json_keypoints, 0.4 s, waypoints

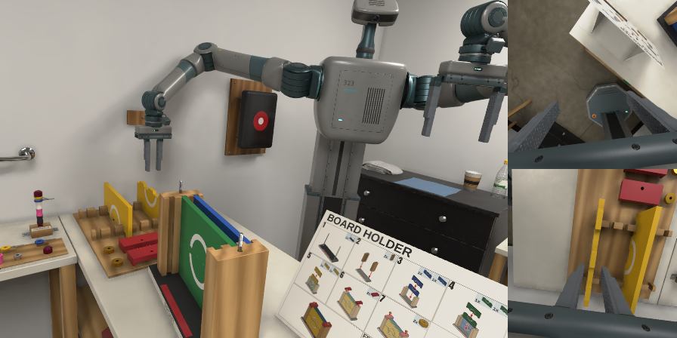R 123 -759 218, 0 0 -100, 68 -74 0, 32. L 504 134 496, 0 0 -100, 0 -100 0, 128. Base. Camera 1304 -317 551, -97 -4 -24, -6 99 10
{"right": {"points": [122.9, -759.5, 338.3, 105.8, -740.0, 218.3, 140.7, -778.2, 218.2]}, "left": {"points": [503.9, 134.0, 615.7, 503.7, 60.1, 495.6, 503.6, 208.1, 495.7]}, "base": [0.0, 0.0, 0.000]}

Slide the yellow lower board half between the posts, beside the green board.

{"right": {"points": [124.3, -759.4, 246.2, 107.0, -740.5, 126.1, 142.0, -778.6, 126.2]}, "left": {"points": [504.2, 133.6, 615.5, 504.0, 59.8, 495.4, 504.0, 207.8, 495.7]}, "base": [0.1, 0.1, 0.001]}
